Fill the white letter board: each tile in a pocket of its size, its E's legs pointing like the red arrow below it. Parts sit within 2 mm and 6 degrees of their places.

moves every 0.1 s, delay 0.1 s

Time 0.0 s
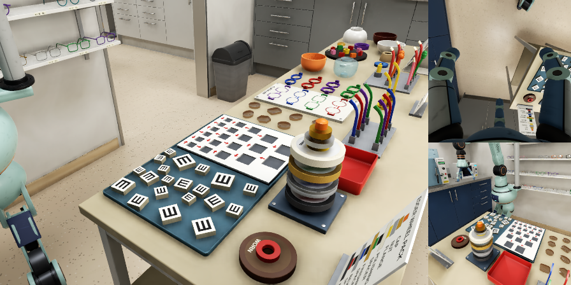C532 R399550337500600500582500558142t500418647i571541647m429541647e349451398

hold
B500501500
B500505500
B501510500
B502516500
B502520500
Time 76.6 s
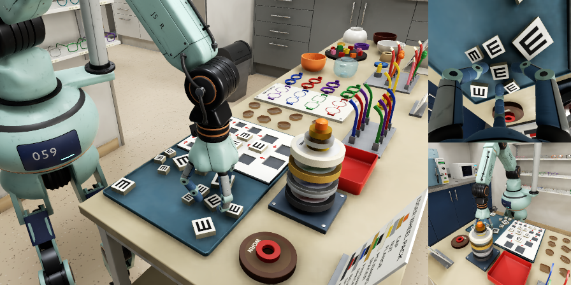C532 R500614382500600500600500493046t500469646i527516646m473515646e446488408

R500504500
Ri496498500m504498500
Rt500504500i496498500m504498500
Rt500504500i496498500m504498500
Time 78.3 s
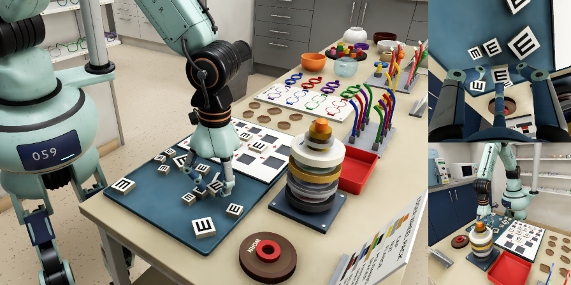C532 R502606387500600500600500505034t500474646i522513646m480512646e444483412

R517499542500470500500
R521500551501463500500
R522500556501460500500
R522500556500459500500t500507497i492494496m506496497
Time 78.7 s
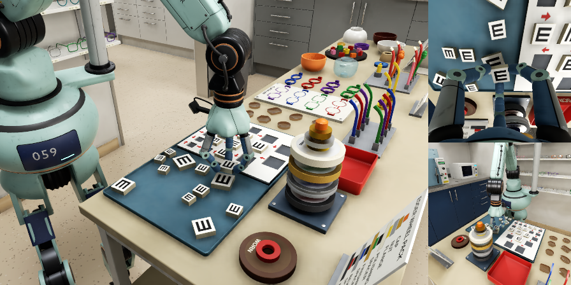C532 R510606408500600500584500554034t500474646i522513646m480512646e449483422

R523500557500459500500t500508497i491494496m508496497
R523500558501459500500i490493495m508495496
R522500556501460500500
R522500556501460500500i491493496
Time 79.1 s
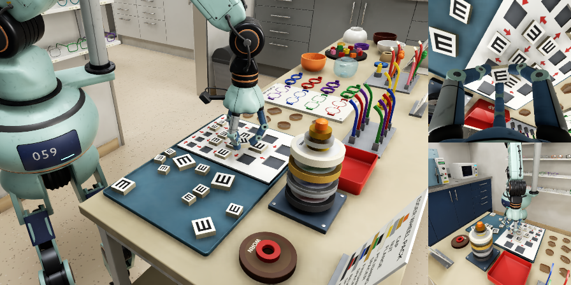C532 R518606430499600500544500590033t500474646i521513646m480511646e454484432

R521501552501462500500m508496497
R519502546501466499500
R514504536501474499500
R510506526500482500500
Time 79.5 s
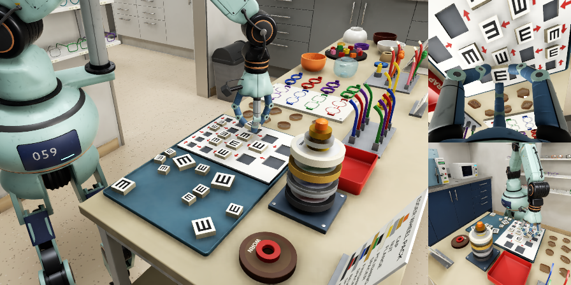C532 R527607453500600500487500599033t500474646i521513646m480511646e460490445

R506508514500490500500t500506498i493494497m506497498
R503509506501495500500t500505498i495495497m504498498
R501507501
R500505500500500499500
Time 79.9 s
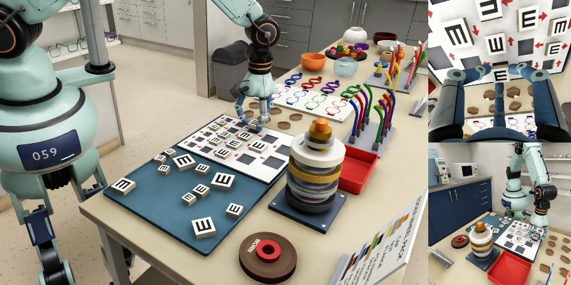C532 R529610457499600500477499597034t500474646i522513646m479511645e462494447

R500503500m504498499
hold
hold
hold
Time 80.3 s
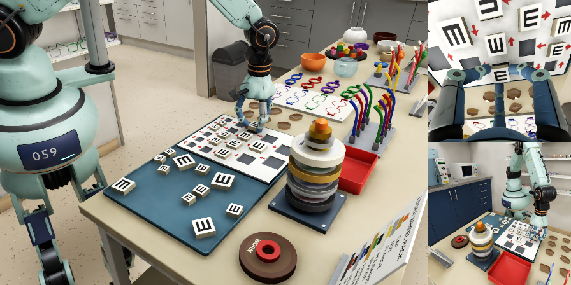C532 R529611457500600500477500597034t500474646i522513646m479512646e462494448

hold
R499502500500499500500
R499504501500498500500
R499505501
R500504500
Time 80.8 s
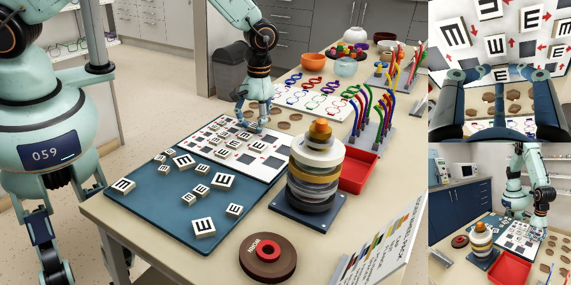C532 R529612458500600500476500597034t500474646i522513646m479512646e462494448

R500503500
R500502500t500504499i496496499m503498499
Rt500501500i499499500m501499500
Rt500499500i501501500m499501500
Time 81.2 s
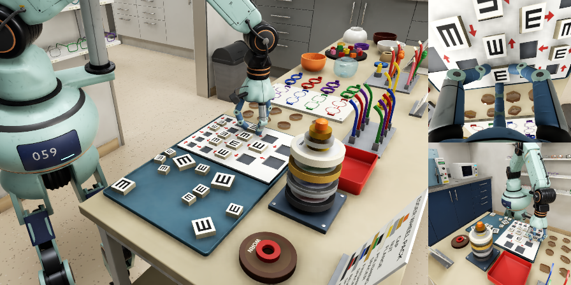C532 R529613458500600500476500597035t500474646i522513646m479512646e463495448

Rt500497500i502501500m498501500
Rm498501500
hold
Rt500501500
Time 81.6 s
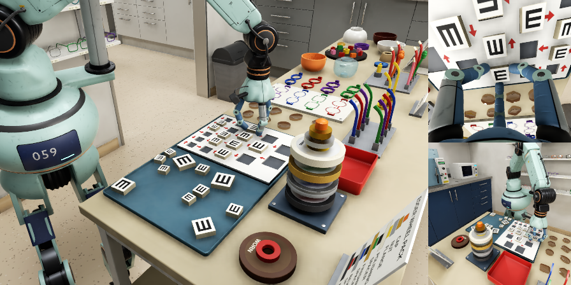C532 R529613458500600500476500597039t500471646i524514646m477513646e462495448

R500499500t500501500
hold
R500499500t500499500i501501500m498502500
Rm497502500
Ri502501500
Rt500499500
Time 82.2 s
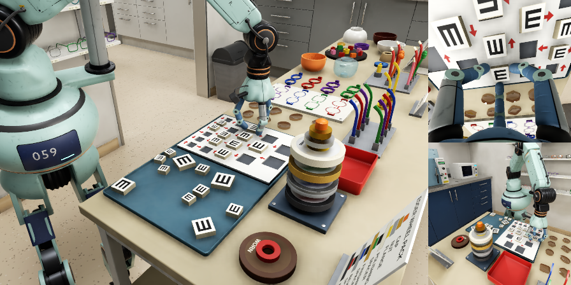C532 R529613458500600500476500597041t500471646i525514646m475514646e462494448

R500499500
R500497500
R500494500
R500490500
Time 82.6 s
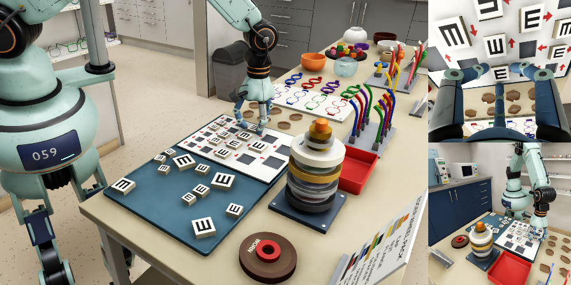C532 R529611458500600500476500597044t500470646i526515646m474515646e462494448

R499487499t500503500i497498500m503498500
R496486494500501500500i496498499m504498499
R493487488500504500500i497498500m503498500
R487492477500507501500t500502499i497498499m503498499
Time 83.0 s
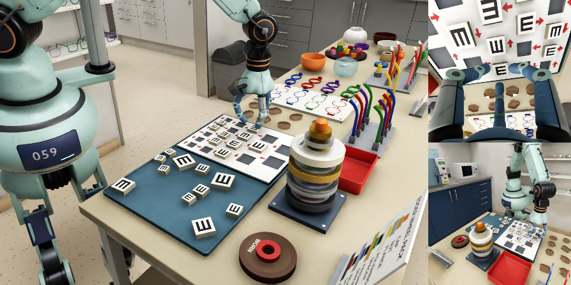C532 R527606455501600500478500598037t500473646i523513646m477513646e459489446

R481496467500510501500t500499501i501501501m499501501
R475499456500514500500t500503499i497498499m503498499
R470499448500516500500t500506499i493496498m507496498
R468500444500517500500t500501500i498499500m501499500
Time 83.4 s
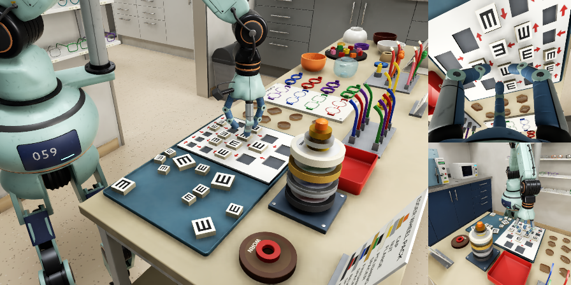C532 R517605437500600500497500600031t500476646i520512645m480512645e453482436

R467500444500517501500t500498501i502502501m497502501
R467500445499517501500
R468500444499517500500i503502501
R468500444499517500500
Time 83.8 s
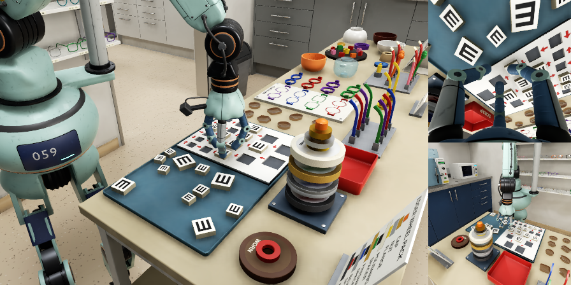C532 R503605412501600500524499597035t500474646i522513646m478513646e445478423

R469501445500517501500
R471505451500516501500
R476509459499513501500
R482512470499509501500
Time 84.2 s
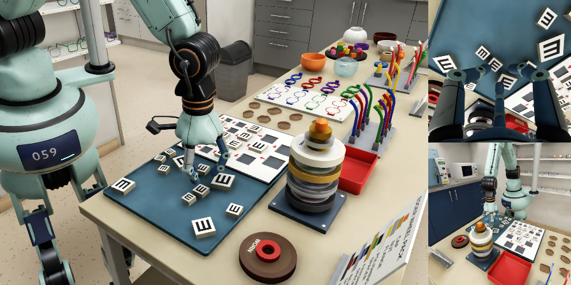C532 R490607390500600501545500589036t500474646i522513646m477513646e439477413

R489512480499506500500
R495509490
R498507497500501500500
hold
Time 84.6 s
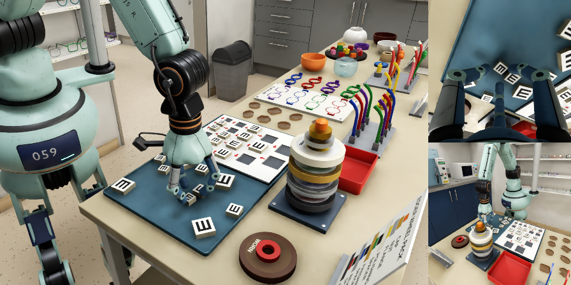C532 R487611385500600500550500586036t500474646i522513646m477513646e439479409

hold
hold
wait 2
R500503500
R500506500
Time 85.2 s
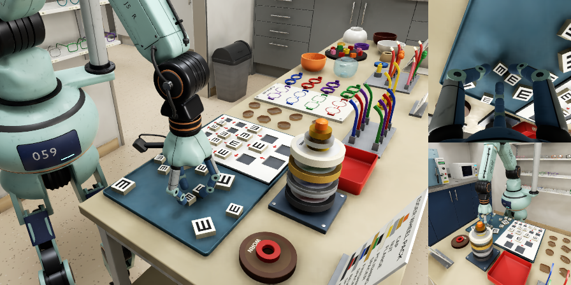C532 R487611385500600500550500586036t500474646i522513646m477513646e440480409

R500507500
R500506500t500505500i496497500m504498500
R500504500m508495500
R500502500t500505500m505497500
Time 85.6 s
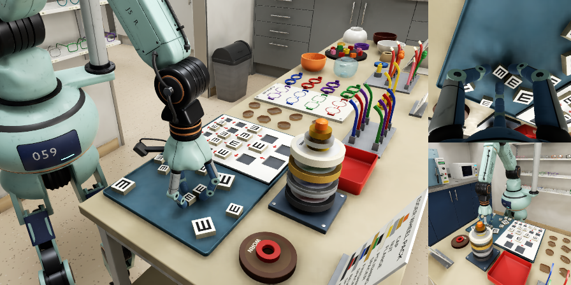C532 R487614385500600500550500586032t500476646i521512647m479512646e441482408

R500501500t500505500i496498500m504498500
Rt500504500i496498500m503498500
Rt500502499i497498499m503498499
Rt500504497i493496496m507496496
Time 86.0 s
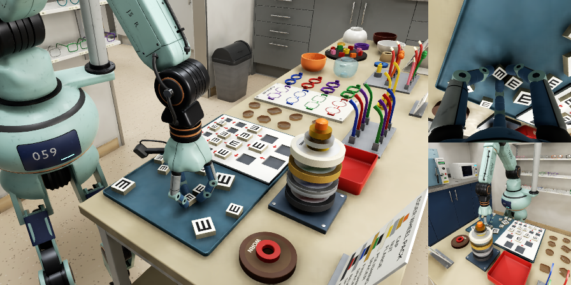C532 R487615385500600500550500586024t500481647i518510647m483510647e441482408

Rt500507496i489494494m511494494
Rt500506497i492496496m509495496
Rt500504498i494497497m506497497
hold
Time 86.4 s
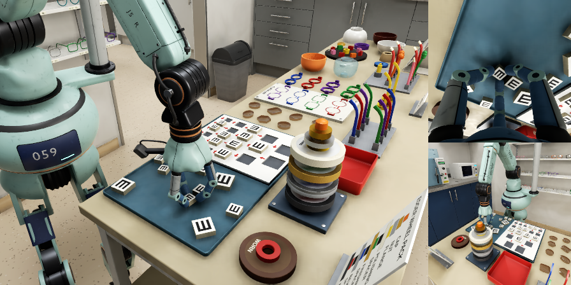C532 R487615385500600500550500586022t500481646i517509646m484509646e441482408

hold
R500497500
R500493500
R500488500
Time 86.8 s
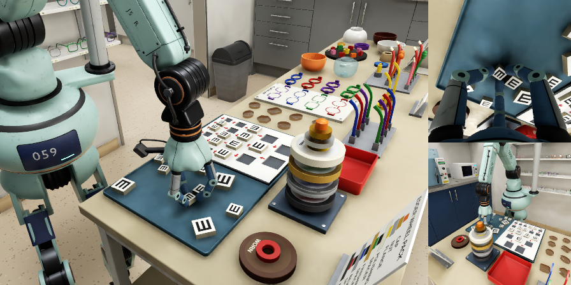C532 R487613385500600500550500586022t500481646i517510646m484509646e441481408

R500485501
R501484505
R502487512
R503491523500499500500
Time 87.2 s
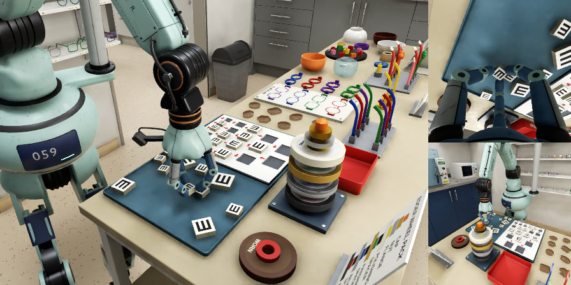C532 R488607386500600500550500586022t500481646i517510646m484509646e438478410

R504496534500498500500
R506499547500498500500
R507500556500498501500
R508500561500497500500
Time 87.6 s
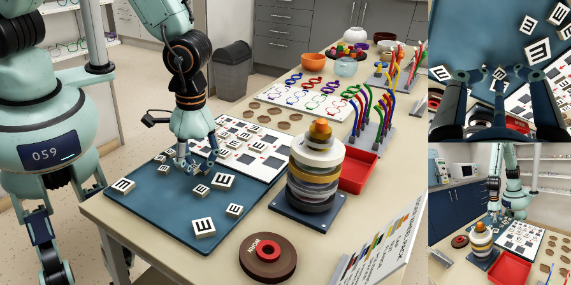C532 R490606407499600500548501588022t500481646i517510646m484509646e440474421

R508500562500497500500
R508500563501497500500t500505499i492497497m508496497
R508500561501497500500t500506498i491496496m509495496
R507501558t500507498i490495496m510495496
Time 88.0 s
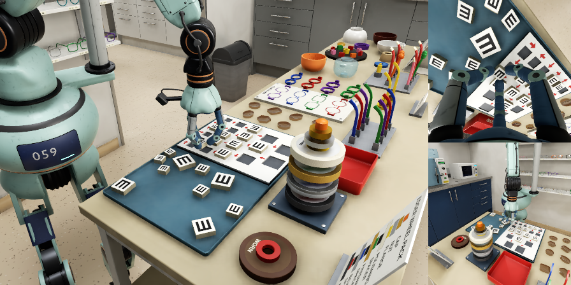C532 R493606434500600499544501590022t500481646i517510646m484509646e443472434

R506502550501498500500m510495495
R505504538
R503507528501499500500t500505497i492496496m508496496
R502509516t500504498i493497497m507496497
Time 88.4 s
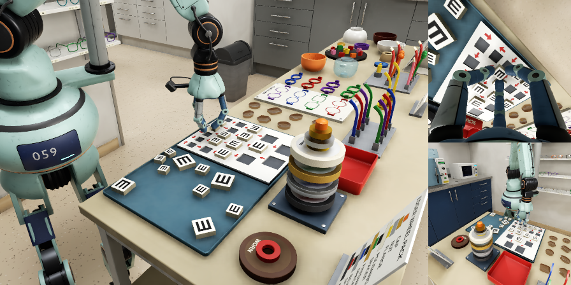C532 R495608452499600500542501591022t500481646i517510646m484509646e446474443

R501508507m506497497
R501507501i494497497
R500505500m507497497
hold
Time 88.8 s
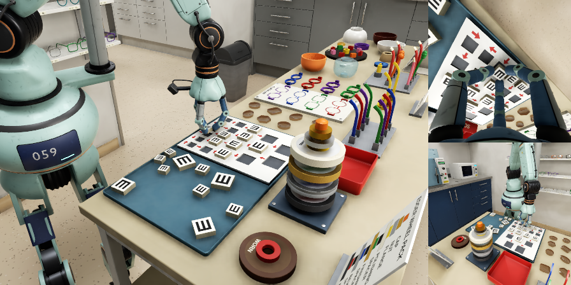C532 R495611454499600500542500591022t500481646i517510646m484509646e448476444

R500501500
hold
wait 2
R500502499
R500504499
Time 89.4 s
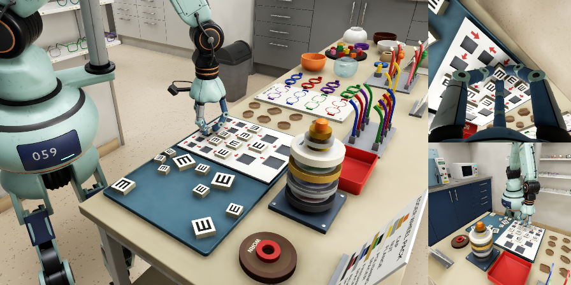C532 R495611454500600500542500591022t500481646i517510646m484509646e449476444

R500504500
R500504500t500503499i495498498m505497498
R500503500t500501499i498499499m502499499
R500502500t500499500i501501500m499501500
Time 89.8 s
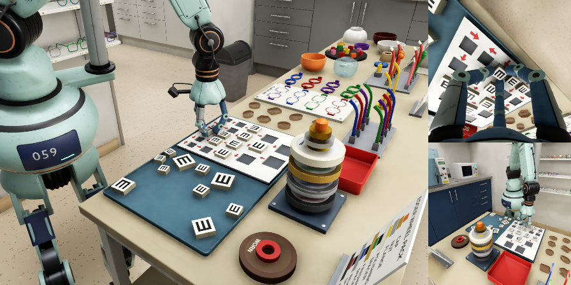C532 R496613454500600500542500591022t500481646i518510646m484509646e449477444

Rt500497500i503502500m497502500
R500499500
hold
Rt500498500m498501500
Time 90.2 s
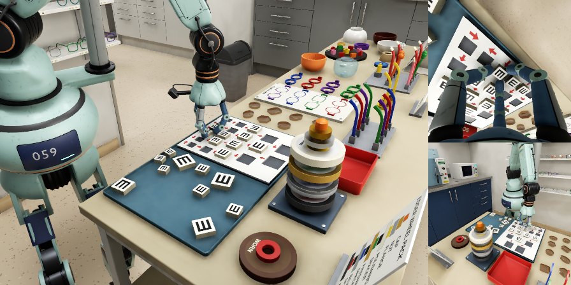C532 R496613454500600500542500591028t500478646i520511646m481511646e450477444

hold
hold
R500497500t500499501i501501501m499501501
R500493500
R500489500
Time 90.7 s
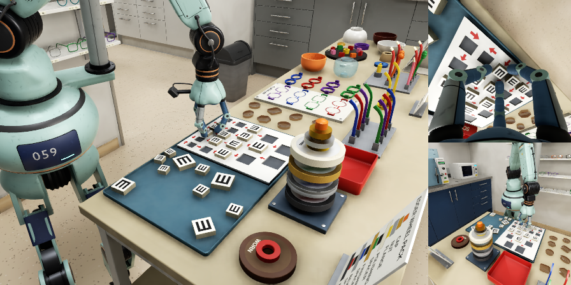C532 R496612454500600500542500591032t500476646i521512646m479512646e449477444

R499487499t500494500i505503500m495503500
R495487494500502500500t500491500i507504500m492504500
R490488488500504500500m493504500
R483492478500506500500
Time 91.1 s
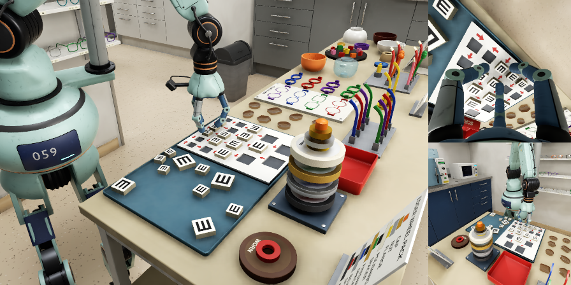C532 R493606451500600500544500590047t500468647i527516647m473516647e444472442

R475496469500509500500
R466498459499513500500
R460499451499516500500
R458500448500516501500
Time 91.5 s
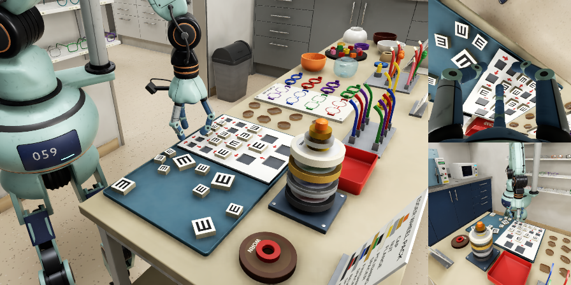C532 R480605434500600500560500580050t500467647i528516647m471517647e436467433

R457500446500517501500
R457500447499516500500
R458502449499516500500
R462505453499515501500
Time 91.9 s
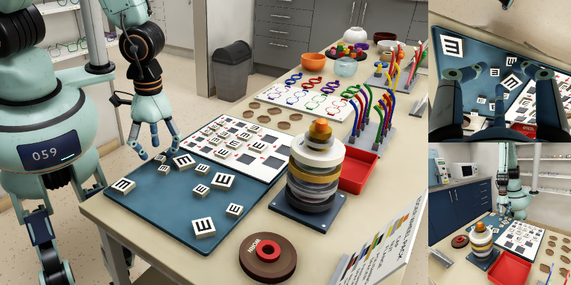C532 R461605411501600500578499563050t500467647i528516647m471517647e426463421

R469508460499512501500
R477511471499509500500
R485512481499506500500
R492510490
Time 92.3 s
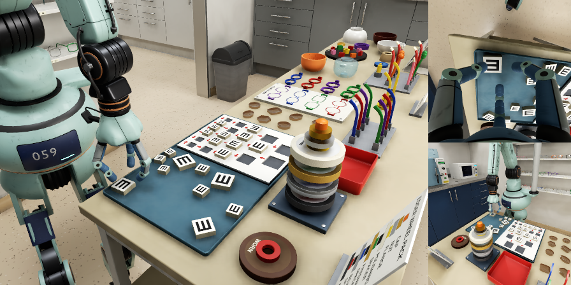C532 R450610397501600500586500551050t500467647i528516647m471517647e423465413

R498506496
R500503499
hold
hold
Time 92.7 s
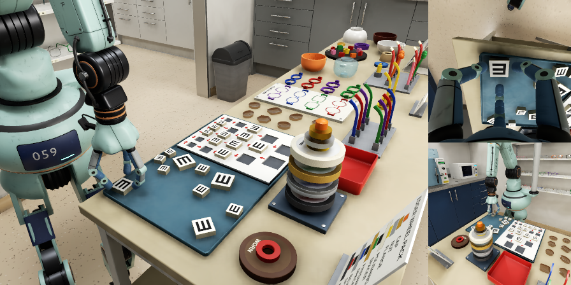C532 R450611396500600499586500550050t500467647i528516647m471517647e424467411

hold
hold
R500504500
R500507499501501500500
R500507499
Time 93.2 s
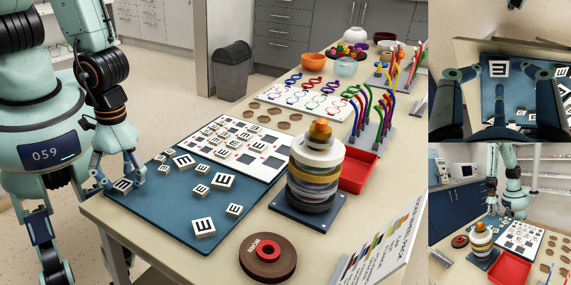C532 R450612396500600500586500550050t500467647i528516647m471517647e425468410

R499506500t500507500i495497500m506497500
R499504500t500511500m509495500
R500502500t500506500i495497500m505497500
Rt500499500i500500499m505497500
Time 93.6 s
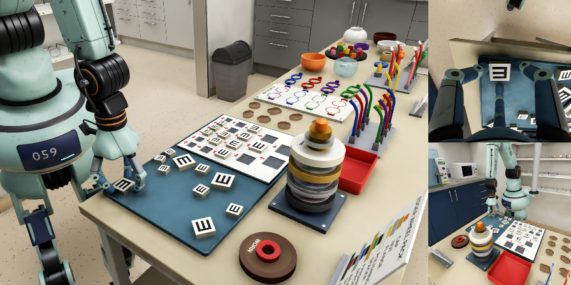C532 R450615396500600500587500550041t500472648i526515647m477514647e426469409

Rt500504498i495496498m503498498
Rt500509497i491494497m507496497
Rt500512496i487492495m510494495
Rm508495496
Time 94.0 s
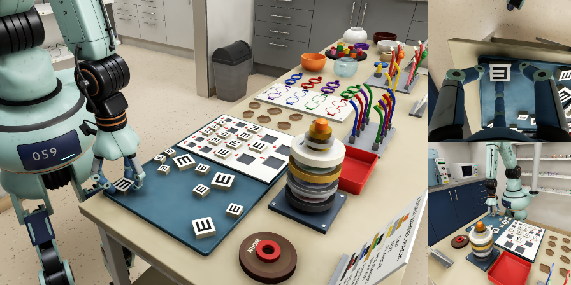C532 R450615396500600500587500550037t500472647i525516647m481511646e427469409

Ri489491496
Rm507496497
hold
hold
R500497500
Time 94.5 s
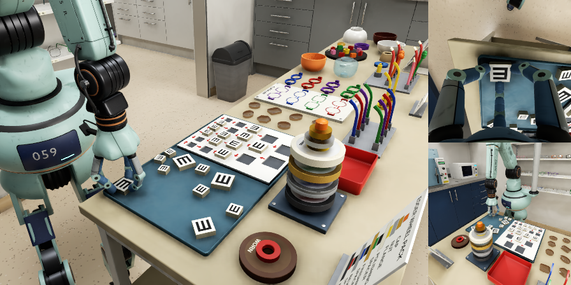C532 R450615396500600500587500550035t500473647i524516647m481511645e427469409

R500493500i490490495
R500488500
R501485501
R505485502
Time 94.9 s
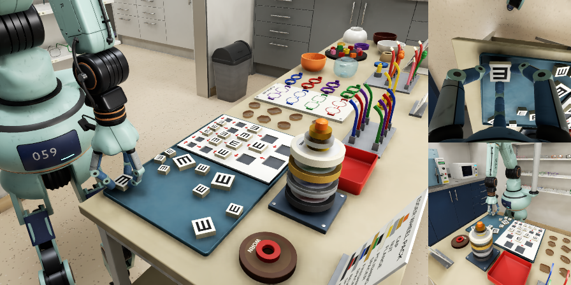C532 R450610396500600500587500550035t500473647i524516646m482511645e423466412

R512486504
R524491508500501500500
R535496513
R548499517500502500500i490489495m507497497
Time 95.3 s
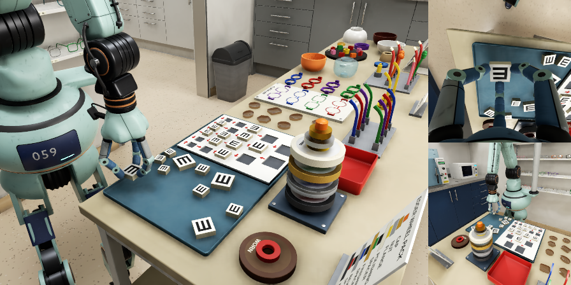C532 R459606400500600500587500549035t500473647i524515646m482511645e425465416

R558500519500503500500
R562501521500502500500
R564501522500502500500
R565500523500503499500
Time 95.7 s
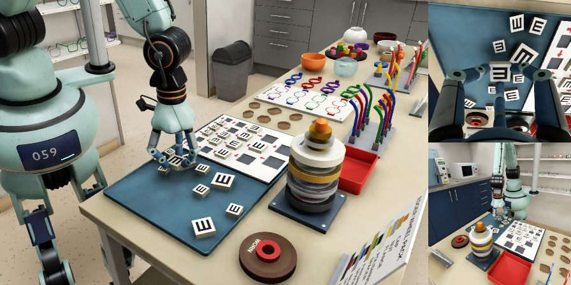C532 R486606409499600500589501546035t500473647i525515647m482511645e438472421

R564500523500503499500
R560501521500502499500
R553502518500502499500
R540504514
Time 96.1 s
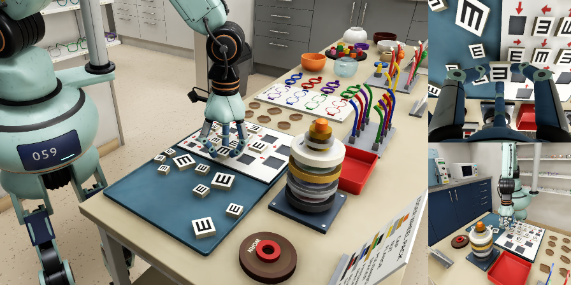C532 R512606418499600499591501542035t500473647i525515647m482511645e451482427

R528507510501501499500
R516508505
R507509502i490489495m505496497
R502507500
